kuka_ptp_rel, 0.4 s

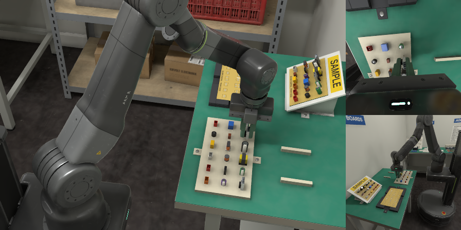R joints -44 41 87 0 53 -44, 463 304 29, 0 0 -100, 100 -4 0, 11. Torso joints 381. Base. Camera 374 -618 960, -9 72 -69, 99 14 1

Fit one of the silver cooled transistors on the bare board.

PTP_REL {A1 -4.99, A2 2.41, A3 -10.07, A4 -0.02, A5 7.67, A6 5.00}
GRIP(7.3)
